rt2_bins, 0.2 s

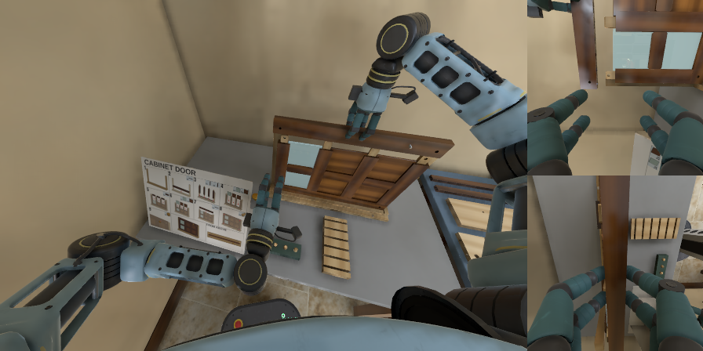R 504 -341 1154, 0 1 -100, -92 39 1, 15, tips 18 -15 130, 19 16 131, -19 16 131, -19 -15 130. L 409 -85 1062, 92 -38 0, 0 0 -100, 66, tips 18 41 131, 19 -41 131, -19 -41 131, -19 41 131. Base. Camera 130 -15 1464, 63 -10 -77, -16 -99 0

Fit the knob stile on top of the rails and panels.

0 132 122 124 128 128 128 254 128 128 128 128 128 128 128 128 128 128 128 128 128 128 128 128 128 128 105 128 128 128 128 128 128 128 128 128 128 128 128 128 128 128
